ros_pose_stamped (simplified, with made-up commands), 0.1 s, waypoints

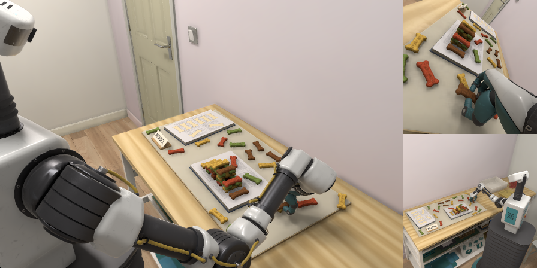R 564 -305 38, -1 0 -100, 56 83 -1, 7, tips 18 31 106, 18 62 108, 6 44 65, -10 42 58, -22 41 52. Base. Camera -132 -565 734, 66 55 -51, 61 -79 -5
pose: {position: {x: 0.5638, y: -0.3050, z: 0.0378}, orientation: {x: -0.292, y: -0.956, z: 0.002, w: 0.004}}
gripper: {position: 0.0069}
thumb: {thumb_x: 0.0183, thumb_y: 0.0312, thumb_z: 0.1059}
index: {index_x: 0.0179, index_y: 0.0619, index_z: 0.1076}
middle: {middle_x: 0.0062, middle_y: 0.0443, middle_z: 0.0648}
ring: {ring_x: -0.0097, ring_y: 0.0416, ring_z: 0.0575}
little: {little_x: -0.0217, little_y: 0.0412, little_z: 0.0519}
base: {forward: 0.0000, left: 0.0000, turn_left: 0.000}

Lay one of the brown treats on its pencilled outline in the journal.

pose: {position: {x: 0.5750, y: -0.2978, z: 0.0408}, orientation: {x: -0.379, y: -0.926, z: 0.002, w: 0.000}}
gripper: {position: 0.0046}
thumb: {thumb_x: 0.0172, thumb_y: 0.0321, thumb_z: 0.1054}
index: {index_x: 0.0183, index_y: 0.0575, index_z: 0.1059}
middle: {middle_x: 0.0062, middle_y: 0.0444, middle_z: 0.0648}
ring: {ring_x: -0.0098, ring_y: 0.0418, ring_z: 0.0574}
little: {little_x: -0.0211, little_y: 0.0403, little_z: 0.0525}
base: {forward: 0.0000, left: 0.0003, turn_left: 0.000}
